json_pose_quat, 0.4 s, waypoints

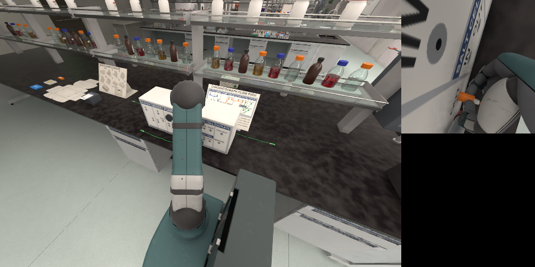R 273 -472 885, 66 -54 -52, -59 6 -80, 0, tips 14 38 105, 19 59 108, 6 46 63. Base. Head -66 46. Camera -27 100 1595, 29 -64 -72, -91 -41 0
{"arm": {"position": [0.273, -0.472, 0.885], "rotation": [0.131, -0.499, 0.716, -0.470], "gripper": 0.000, "thumb": [0.014, 0.038, 0.105], "index": [0.019, 0.059, 0.108], "middle": [0.006, 0.046, 0.063]}, "base": [0.000, 0.000, 0.000], "head": [-1.149, 0.798]}

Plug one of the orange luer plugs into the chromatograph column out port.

{"arm": {"position": [0.275, -0.481, 0.887], "rotation": [0.133, -0.503, 0.713, -0.470], "thumb": [0.019, 0.054, 0.095], "index": [0.021, 0.043, 0.098]}, "base": [-0.001, 0.000, 0.000], "head": [-1.147, 0.798]}
